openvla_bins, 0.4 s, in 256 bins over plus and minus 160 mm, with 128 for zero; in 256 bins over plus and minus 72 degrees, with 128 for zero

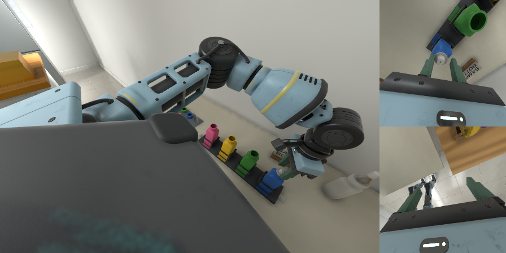R 412 395 50, 1 69 72, 52 61 -59, 110. L 317 146 427, 0 68 73, 33 -69 64, 38. Base. Head 58 47. Camera 559, 0 -69 -73

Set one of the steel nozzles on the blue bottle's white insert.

128 128 128 128 128 128 255 102 92 130 128 123 122 89 128 128 128 128 128
